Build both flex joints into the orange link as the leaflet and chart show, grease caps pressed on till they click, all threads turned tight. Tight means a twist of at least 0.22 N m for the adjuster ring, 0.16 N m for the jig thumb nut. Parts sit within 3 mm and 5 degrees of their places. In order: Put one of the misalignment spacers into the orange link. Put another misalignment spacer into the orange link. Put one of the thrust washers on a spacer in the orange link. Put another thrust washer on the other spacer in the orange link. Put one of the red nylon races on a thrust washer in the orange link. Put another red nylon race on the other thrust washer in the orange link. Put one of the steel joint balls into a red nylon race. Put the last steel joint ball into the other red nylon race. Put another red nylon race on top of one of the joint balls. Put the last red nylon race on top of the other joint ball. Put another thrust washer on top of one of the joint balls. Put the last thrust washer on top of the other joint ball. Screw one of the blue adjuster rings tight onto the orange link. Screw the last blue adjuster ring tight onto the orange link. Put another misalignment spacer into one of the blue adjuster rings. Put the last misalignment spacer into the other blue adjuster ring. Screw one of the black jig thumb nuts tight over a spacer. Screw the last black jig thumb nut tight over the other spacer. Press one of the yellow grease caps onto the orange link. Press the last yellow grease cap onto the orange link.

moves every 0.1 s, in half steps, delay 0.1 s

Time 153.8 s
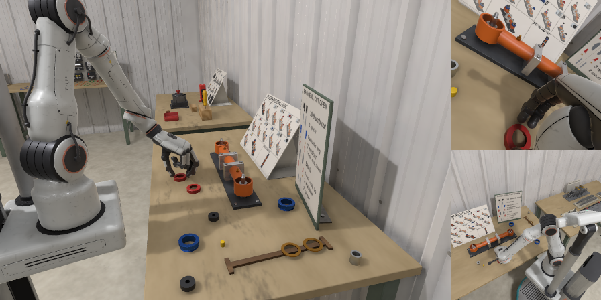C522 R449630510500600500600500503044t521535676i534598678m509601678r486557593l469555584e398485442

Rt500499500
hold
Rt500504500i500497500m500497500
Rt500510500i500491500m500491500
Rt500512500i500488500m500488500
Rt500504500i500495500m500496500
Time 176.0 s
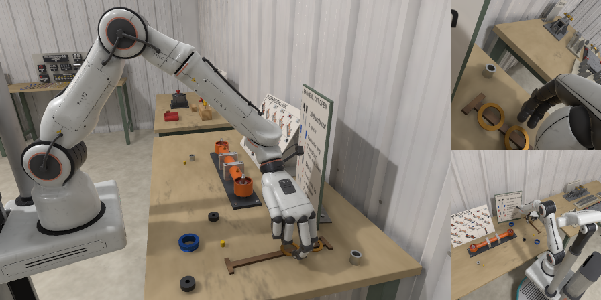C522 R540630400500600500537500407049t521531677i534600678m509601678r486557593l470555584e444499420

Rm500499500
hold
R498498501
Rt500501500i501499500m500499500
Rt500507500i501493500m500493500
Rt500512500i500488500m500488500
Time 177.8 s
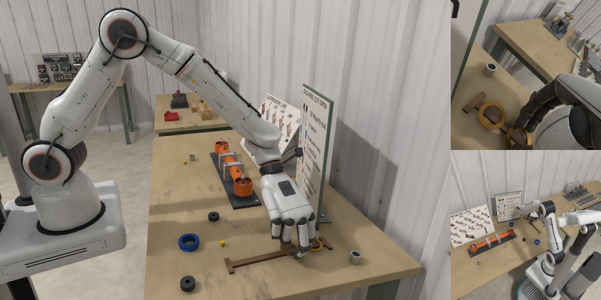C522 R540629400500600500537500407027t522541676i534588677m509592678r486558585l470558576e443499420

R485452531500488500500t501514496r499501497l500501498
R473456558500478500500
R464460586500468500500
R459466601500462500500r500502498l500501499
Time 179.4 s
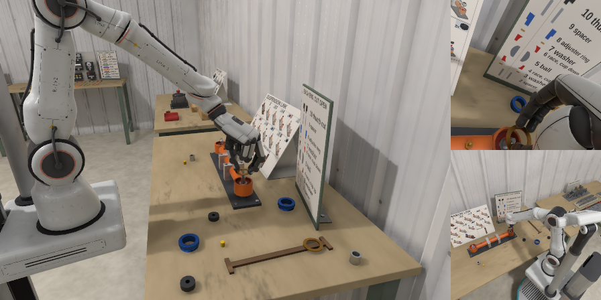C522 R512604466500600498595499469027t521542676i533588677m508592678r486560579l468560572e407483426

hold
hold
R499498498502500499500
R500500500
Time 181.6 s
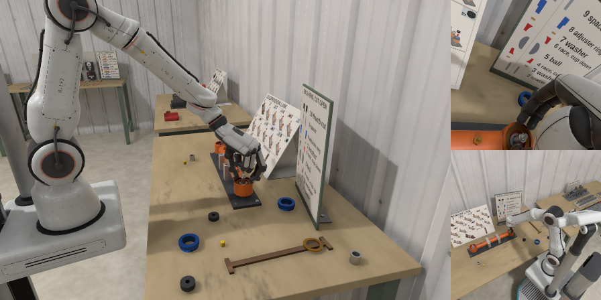C522 R512613467500600500595500469045t522534676i534599678m509601677r486558587l469557578e412485428

R499480498t500497500i500504500m500502500r500500503l501499504
R499464496r500500503
R502456487500502500500r500500503
R504462473500504500500r500500503
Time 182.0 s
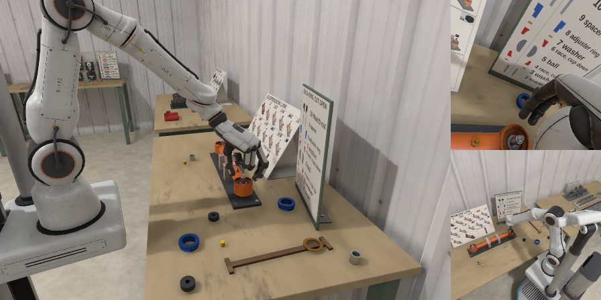C522 R512608467500600500595500469062t521525677i533607678m509608678r486558591l470555584e408483426

R510480448500506500500
R514502423501510502500
R522516404501512502500
R529522393500514500500
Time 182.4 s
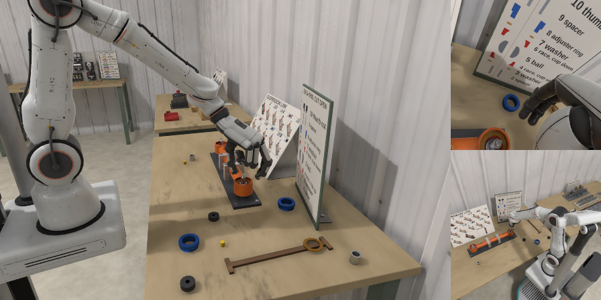C522 R515605457500600501593500464061t521525677i533607678m509608678r486558594l470555584e407483423

R534524391497514499500
R544524394497516499500
R555524401499516498500
R565526406497516499500
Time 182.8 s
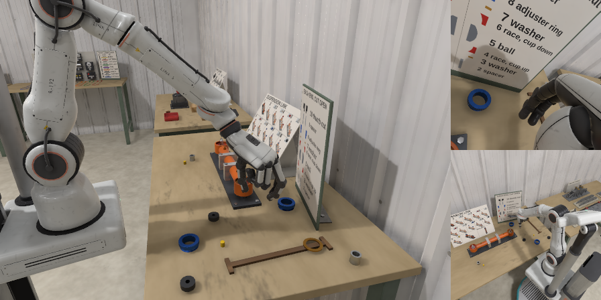C522 R524611431499600501589502454061t521525677i533607678m509608678r486558594l470555584e415485420

R572524414497516497500
R578522420497516497500
R583522427497514497500
R583520435497514497500
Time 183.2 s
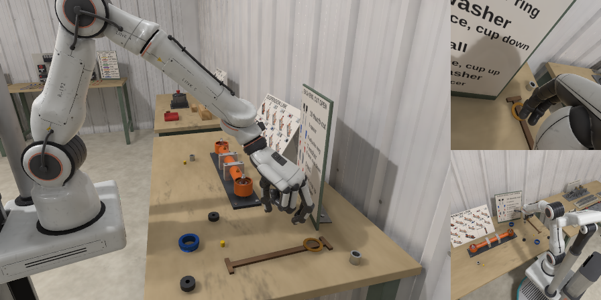C522 R538616414499600501583502445061t521525677i533607678m509608678r486558594l470555584e427489418

R564514453497510497500
R540508469499506496500
R518502485
hold
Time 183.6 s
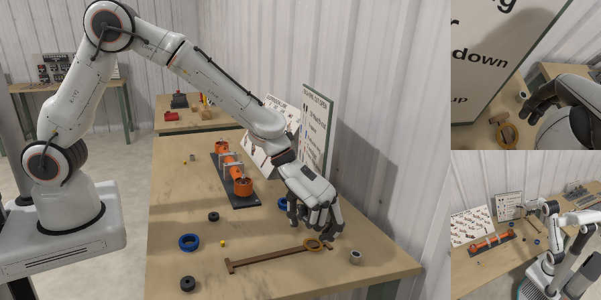C522 R553620402499600501579502439061t521525677i533607678m509608678r486558594l470555584e440496415

hold
hold
R501498502
hold
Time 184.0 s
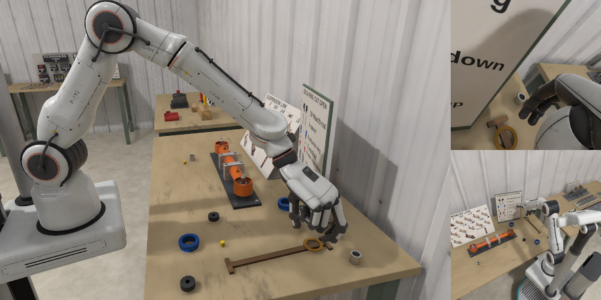C522 R553620402500600500579500439061t521525677i533607678m509608678r486558594l470555584e440496416

R503504501t500505500i500495500m500495500
R508516504
R510530505t500505500i500495500m500495500
R507540502t500501500i500499500m500499500
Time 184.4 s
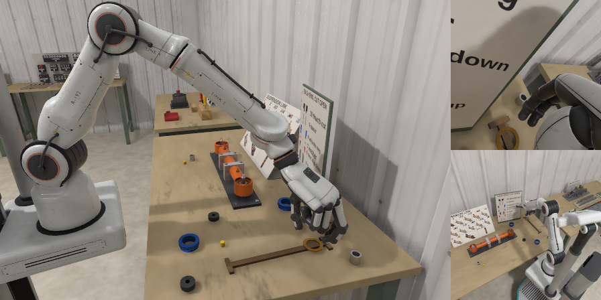C522 R554622403500600500579500439054t522529677i533603678m509604678r486558594l470555584e441497416

R503538501t500506499i500497499m500497499r500500499l500500499
R500526500t500501500i500499500m500498500r500499500l500500501
R498514501t500503500i500498500m500498500l500501500
Rt500508498i500495499m500496499r500500497l501501497
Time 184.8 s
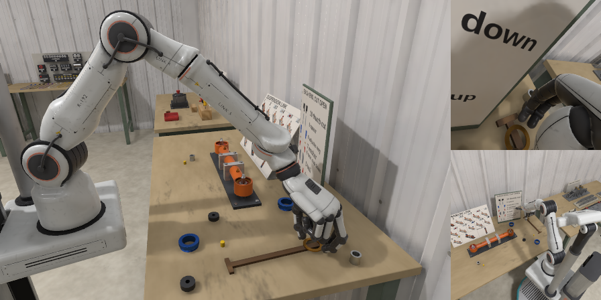C522 R556630403500600500579500439047t522533676i533600678m509600678r486557593l470555585e446501416

Rt499500500i501500500m500500501r500500501l501500500
Rt500497501m500501501r500500501
Ri500503501
Rt500498500i500503501
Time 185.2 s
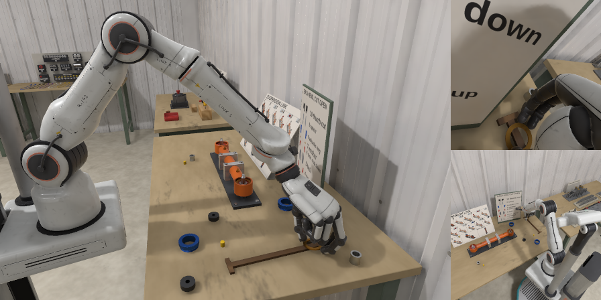C522 R556631403500600500579500439045t521533677i534599677m509600678r486557594l470555584e446501416

hold
hold
Rt500503500i500498500m500496500
Rt500509500i500491500m500491500
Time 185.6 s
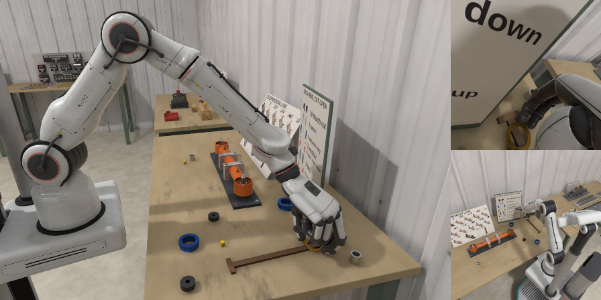C522 R556631403500600500579500439046t521533676i534600678m509599678r486557594l470555584e446501416

Rt500512500i500487500m500487500
Rt500500499i500499500m500499500
Rt501503499i499500499m500500498r500501499l500500499
Rr500501497l500501497
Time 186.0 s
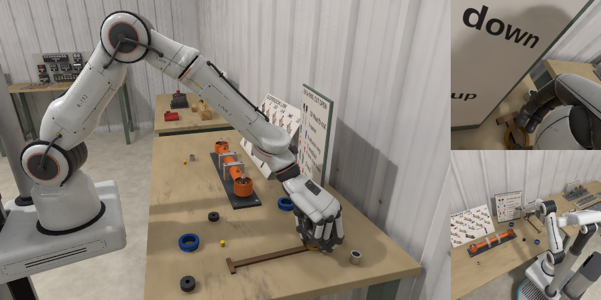C522 R556630403500600500579500439032t521540676i534593678m509592678r486557594l470555584e446501416

Rt500505500i500496499m500496499r500500496l500500496
R497500499r500500496l500501497
Rm500497500r499501497l500501497
Rt500505499m500497500
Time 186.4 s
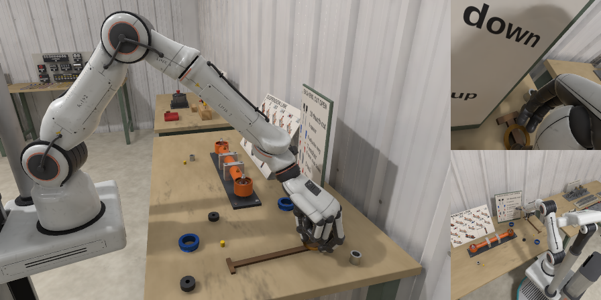C522 R556630403500600500579500439030t521541676i534592678m509591677r486557589l469556580e446501416

Rr500501498
R496498499i500497500m500497499
R496482501t500505499
R493462505t500506498m500496498r500500498l501500499
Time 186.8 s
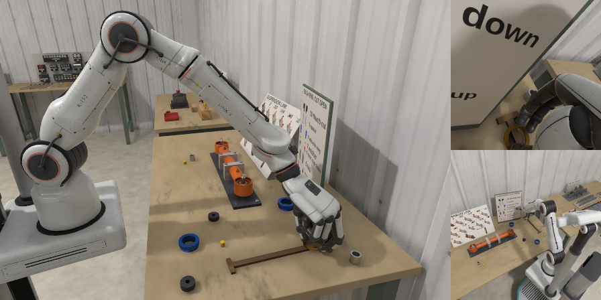C522 R556629403500600500579500439028t521541676i534590678m509591678r486558587l469557579e446501416

R481450517500498500500t501507498i499498499r500501498l501500498
R463450534500494500500t501508498i499498499m499495498r499501497l501501498
R442458558500490500500t501509498i499498499m499494498l500501498
R425464577498488501500t501510498i500498500r499501497l500501498
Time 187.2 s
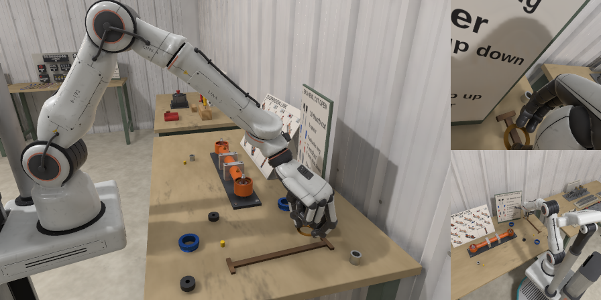C522 R550620409501600500581500441027t522542676i533589677m509591678r486559584l470558577e439496417

R416468588501488502500t501511497i500497499m500493497
R413468591501486502500t501511497i500496499m500492497r500501498l500500498
R417470590501486502500t501512497r500501498l500501498
R420470593501486504500
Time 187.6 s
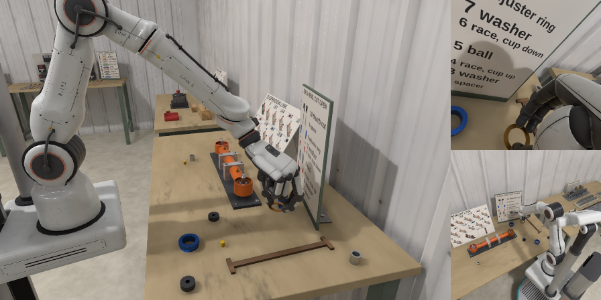C522 R532613428502600499586498449027t522542676i533589677m509591678r485560582l469558574e423487421

R421470597501486504500
R425468600501486504500r500501498l501500499
R431470600502486506500
R435472605502484506500
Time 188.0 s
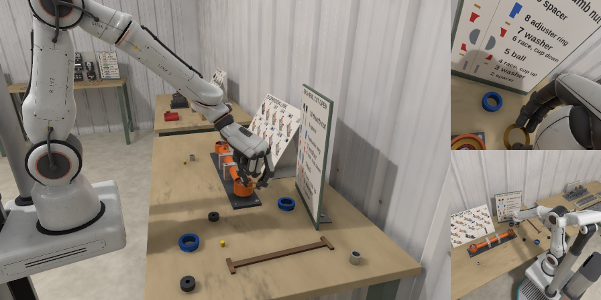C522 R514605452502600499591498459027t522542676i533589677m509591678r486561580l469559572e406483423

R440482609503484503500
R444490614503484503500
R451498616501484504500
R456500619501484504500
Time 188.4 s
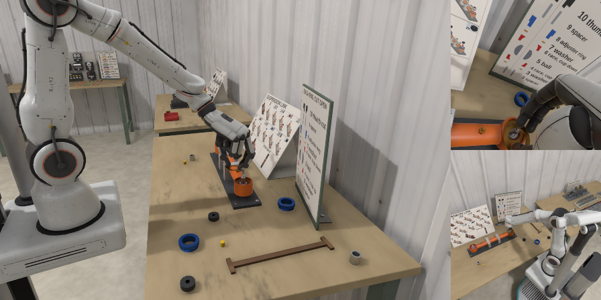C522 R502603477502600499595498470027t522542676i533589677m509591678r486561579l469559572e403482426

R463500619503484503500
R468500623503484503500
R475500625503484503500
R482500627503484503500
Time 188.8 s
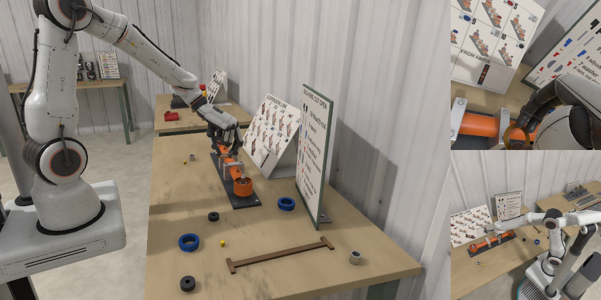C522 R495603500501600499598499480027t522542676i533589677m509591678r486561579l469559572e405484433

R486498625503484501500
R488500625503486501500
R492500625503486501500
R497500626504484501500
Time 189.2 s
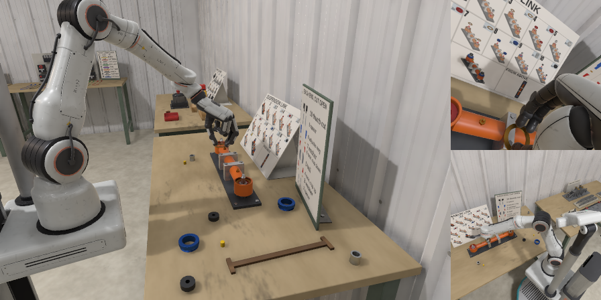C522 R492603528500600498600500491026t522542676i533589677m509591678r486561579l469559572e410490447

R498500623504484501500
R500500616504486499500
R500504593504490499500
R501508557504494499500
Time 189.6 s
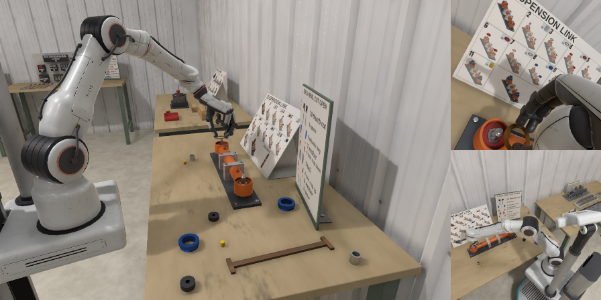C522 R492604556500600498600500501026t522542676i533589677m509591678r486561579l469559572e415502465

R500504525504496499500
R500498506
hold
hold
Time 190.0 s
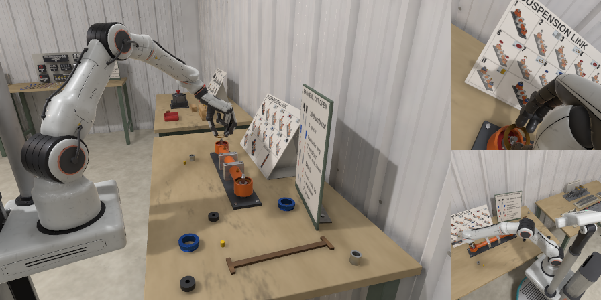C522 R492604560500600499600500503026t522542676i533589677m509591678r486561579l469559572e416503467

hold
hold
R501498496
R501496496
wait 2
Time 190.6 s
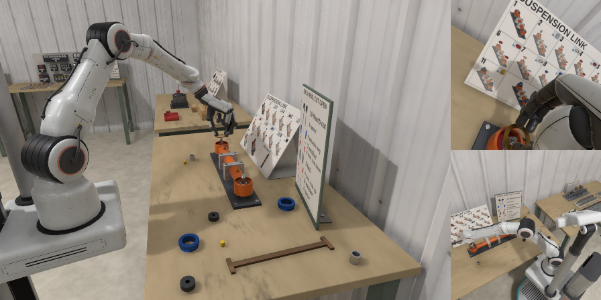C522 R492604560500600500600500503026t522542676i533589677m509591678r486561579l469559572e416503467

hold
R502502493510500505500
R504506488516500509500
R503512490513500506500
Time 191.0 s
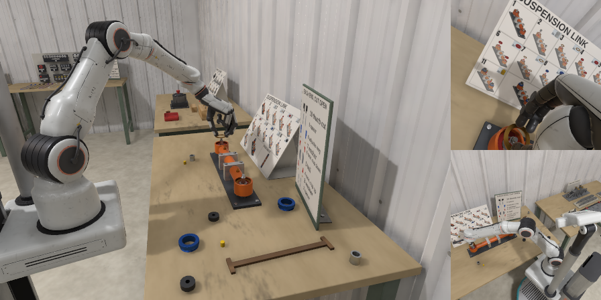C522 R493605559497600506600503503026t522542676i533589677m509591678r486561579l469559572e417502465

R499518496
R497522497
R499522498
R499516498
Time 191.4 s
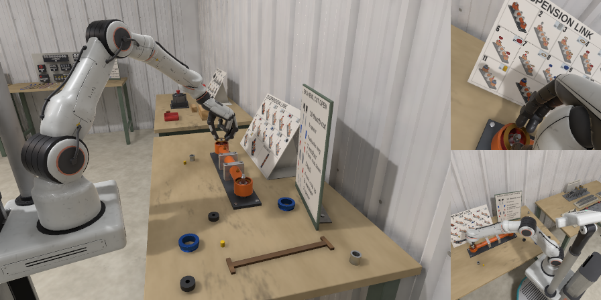C522 R493610559496600508600504504026t522542676i533589677m509591678r486561579l469559572e417502465

R499510496
hold
hold
R499498498
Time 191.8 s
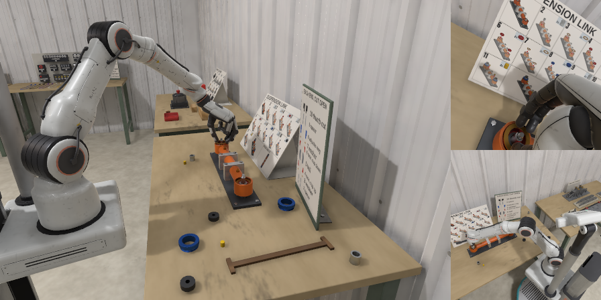C522 R493612559496600508600504503026t522542676i533589677m509591678r486561579l469559572e417503466

hold
Ri499497499
Rt500503499i500504500m500500499r500499502l501499502
Rt500486501i500515501m500514500r500499506l501498505
Rt500475501i501524501m500517500r500495510l502496508
Rt500475501i500523501m500522501r500497511l501498509
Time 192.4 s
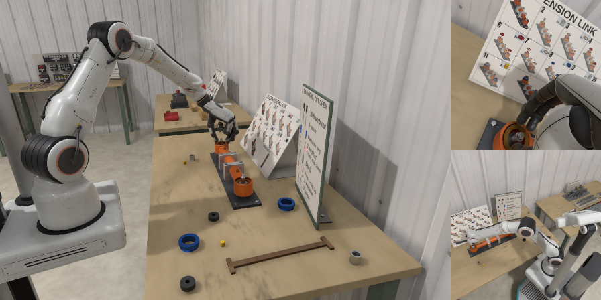C522 R493612559496600508600504504042t522536676i533599678m509599678r486559584l469557576e418503466

Ri500513500m500514500r500499507l500499506
R499494496r500500503
R501478496r500500502l500500502
R499460492500502500500
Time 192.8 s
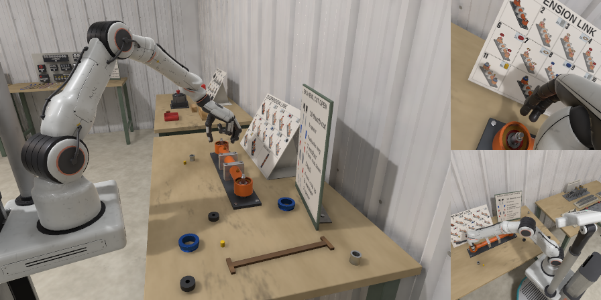C522 R493611559496600508600504504080t522516677i534617678m509617678r486557593l469555584e417503466

R497454478500508500500
R492462458500516500500
R485480425497526499500
R481492396496538499500
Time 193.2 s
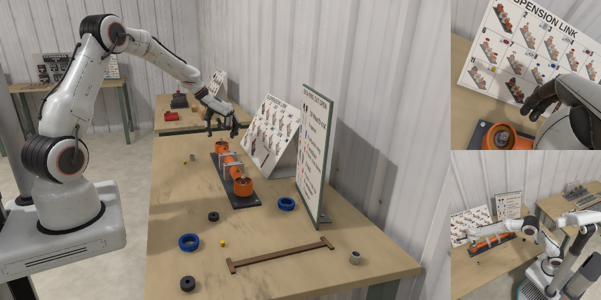C522 R492603553497600508600503495080t522516677i534617678m509617678r486557594l469556585e415499461

R477502379496544499500
R478504374496546501500
R480504380496544501500
R482504392496540499500
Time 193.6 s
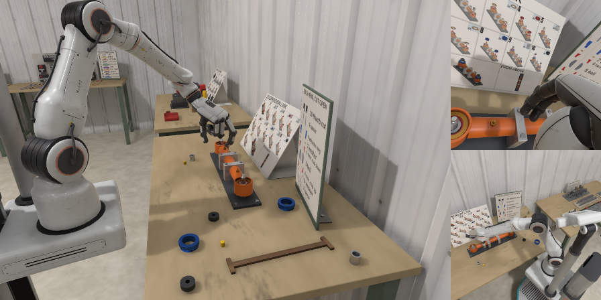C522 R487604527500600508593503463080t522516677i534617678m509617678r486557594l469556585e410491451

R483504413494532502500
R487502432494524502500
R486504418494530502500
R482510394496540501500
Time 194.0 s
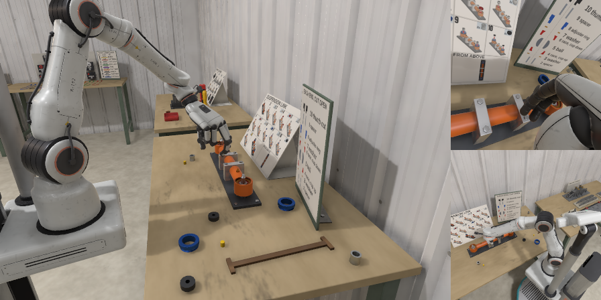C522 R484605506501600506579503439080t522516677i534617678m509617678r486557594l469556585e407487443

R479512378496544501500
R478516374496546501500
R478518374496546501500
R478518374494546502500
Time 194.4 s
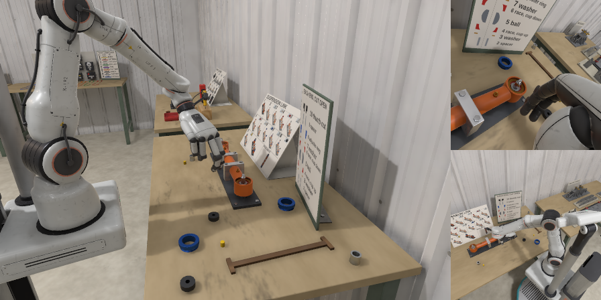C522 R479608479503600505554503416080t522516677i534617678m509617678r486557594l469556585e404484434

R478518374495548504500
R479518372495548504500
R479518372494546502500
R477518372496548501500
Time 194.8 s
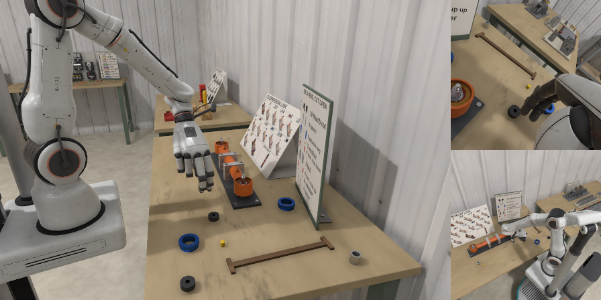C522 R475612455502600503526502404080t522516677i534617678m509617678r486557594l469556585e403483428

R478518376497548503500
R478518374495546504500
R480518376494546502500
R481516384496544501500
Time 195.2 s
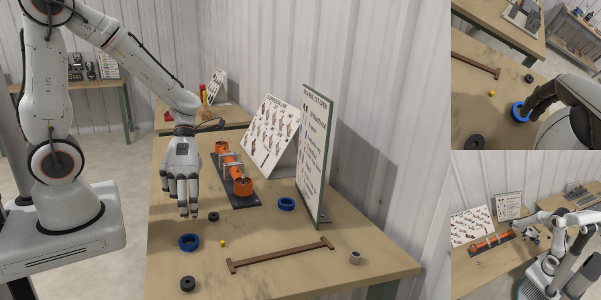C522 R470617425501600502487502401080t522516677i534617678m509617678r486557594l469556585e402482421

R484512410496534501500
R489508443494522502500
R495504472
hold
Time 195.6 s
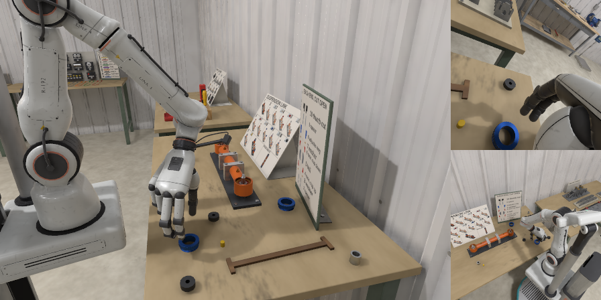C522 R468619411500600501469501405080t522516677i534617678m509617678r486557594l469556585e403482419

R500500500498500501500
R500500500
hold
hold
hold
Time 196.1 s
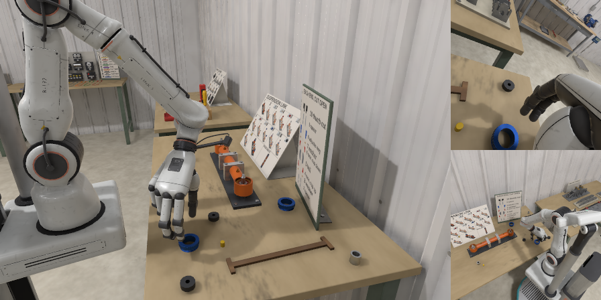C522 R468619411500600500469500405080t522516677i534617678m509617678r486557594l469556585e404482419

R500500500
hold
R500500500
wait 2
R505508496t500505500i500495500m500495500
R510518492
R512526492t500505500i500495500m500495500
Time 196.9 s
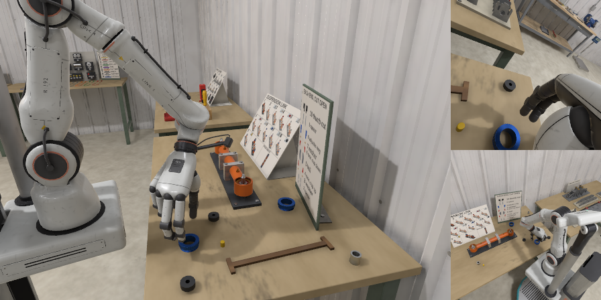C522 R469621410500600500469500405073t522519677i534613678m509613678r486557594l469556585e407483420

R510532492t499500500i500499500m500499500
R504540494t500506499i500497499m500497499r500501498l501500498
R499540498t500501500i500498500m500498500r500501500l501500500
R497528499t500503500i500498500m500497500r500500499
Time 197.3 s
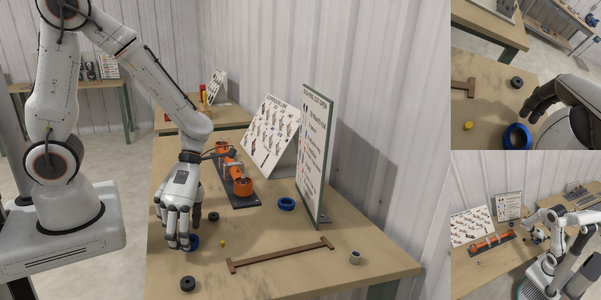C522 R471628409499600500469500405066t522523676i534610678m509611677r486557593l470556584e413484422

R499514498t500499500i500500501m500500501r500500501l500500501
hold
R500500500i500501500m500501500
hold
hold
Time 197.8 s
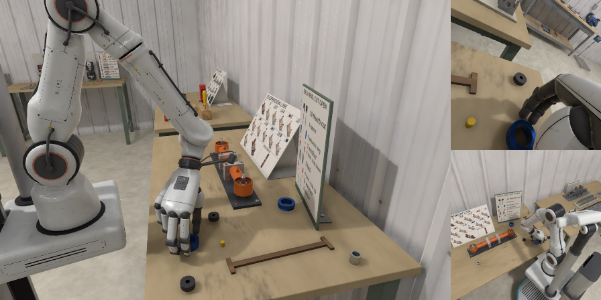C522 R471631409500600500469500405066t522523676i534610678m509610678r486557594l470556585e417485423

Rt500503500i500497500m500497500
Rt500505500i500495500m500495500
Ri500495500m500495500
Rt500504500i500495500m500495500
Rt500504500i500495500m500495500
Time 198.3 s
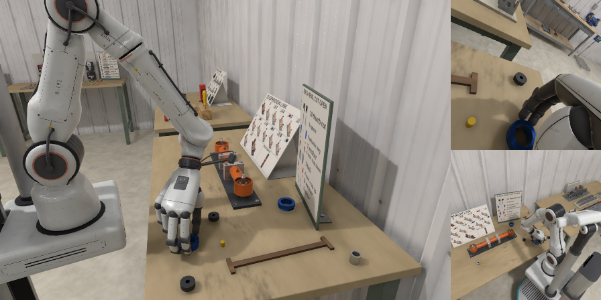C522 R471631409500600500469500405057t522527676i534605678m509605678r486557594l470556585e417485423

Ri500495500m500495500
Rt499499500i500495500m500499500
Rt500503499i500498499m500498499r500500499l500500499
Rt500510498i499497499m500496498r500500496l500500497
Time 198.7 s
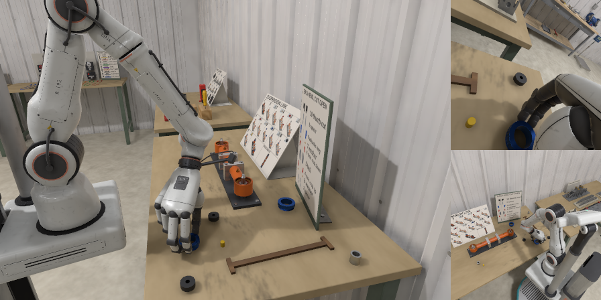C522 R471631409500600500469500405053t522528677i534601678m509602678r486557594l470556585e417485423

Rt501517498i499495499m500494498l501500496
Rt501516498i499494499m500493498r500500496l501501496
Ri499492499m500492498r500500496l501501496
Rr500500496
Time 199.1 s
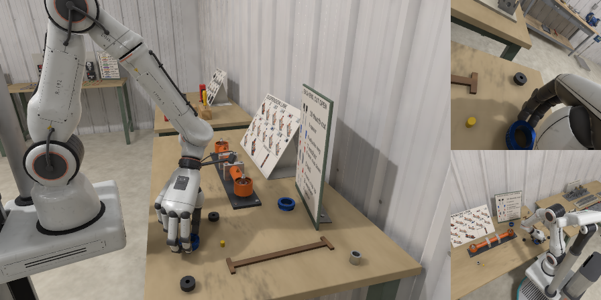C522 R471631409500600500469500405050t522530677i534601678m509602678r486557590l470556581e417485423

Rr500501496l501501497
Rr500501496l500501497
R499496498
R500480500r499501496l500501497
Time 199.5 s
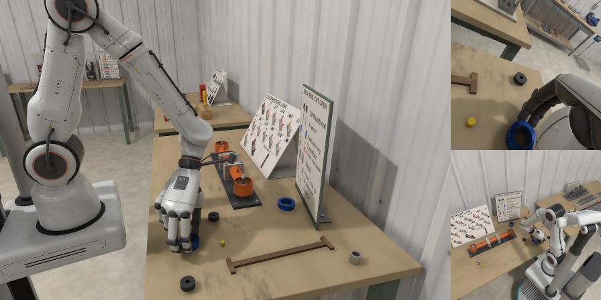C522 R471631409500600500469500405050t522530677i533600678m509602678r486558584l470558576e416485423

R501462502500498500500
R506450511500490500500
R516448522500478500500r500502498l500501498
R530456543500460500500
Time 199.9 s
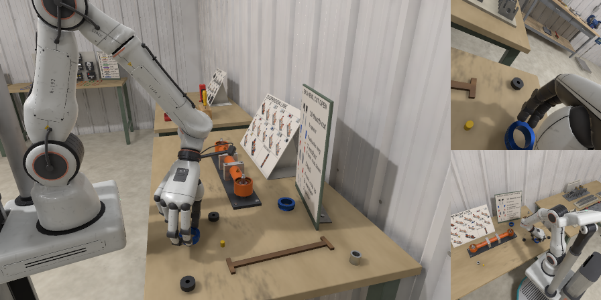C522 R472623411500600500474500403043t522534676i533598678m509599677r486559581l469559573e408483421

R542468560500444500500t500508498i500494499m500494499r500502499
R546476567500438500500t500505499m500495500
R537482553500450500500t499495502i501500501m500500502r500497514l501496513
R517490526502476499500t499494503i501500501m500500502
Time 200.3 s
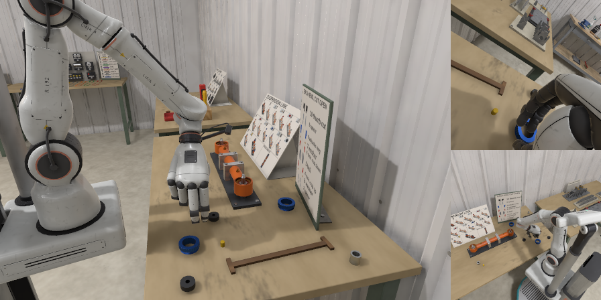C522 R479616422500600500510500401022t523547674i533590677m509591675r486561580l469559572e404482421

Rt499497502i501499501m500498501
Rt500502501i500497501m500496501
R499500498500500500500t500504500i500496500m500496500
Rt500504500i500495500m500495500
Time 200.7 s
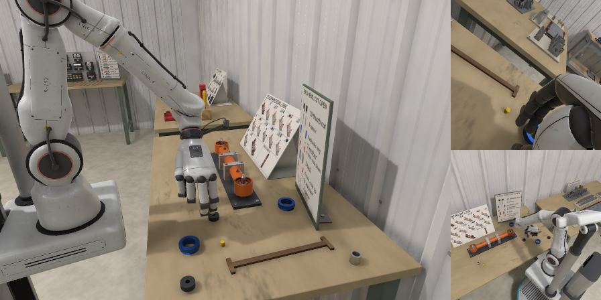C522 R482615425500600500521500402024t522543676i534589678m509588678r486557593l470555585e402482421

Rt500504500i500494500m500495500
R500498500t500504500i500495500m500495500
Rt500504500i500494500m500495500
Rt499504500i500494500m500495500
